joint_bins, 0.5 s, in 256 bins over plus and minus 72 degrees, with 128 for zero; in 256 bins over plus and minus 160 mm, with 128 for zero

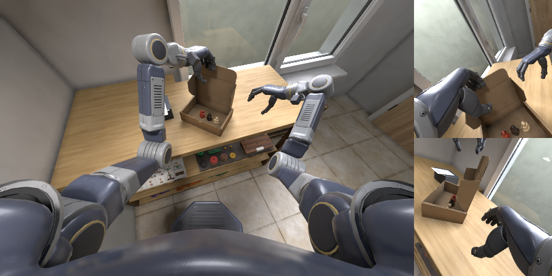R joints 19 44 8 72 49 -99 -50, 579 -235 905, 5 35 -93, 70 65 28, 72, tips 15 3 124, 21 90 126, 4 90 126, -13 91 121, -27 93 108. L joints -9 52 -1 90 29 -87 -6, 591 -4 1057, 20 -36 -91, -79 50 -37, 46, tips 15 -16 124, 21 -78 126, 4 -78 126, -13 -78 121, -27 -80 109. Torso joints 531. Base. Head 0 58. Camera 103 -1 1377, 53 0 -85, 0 -100 0

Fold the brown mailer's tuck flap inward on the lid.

128 128 128 128 128 128 128 192 128 128 128 128 128 128 128 128 128 128 128 128 128 128 128 127 143 127 117 127 120 133 123 128 128 128 128 128 128 128 128 128 128 128 128 128 128 128 128 128 128 128 128 128
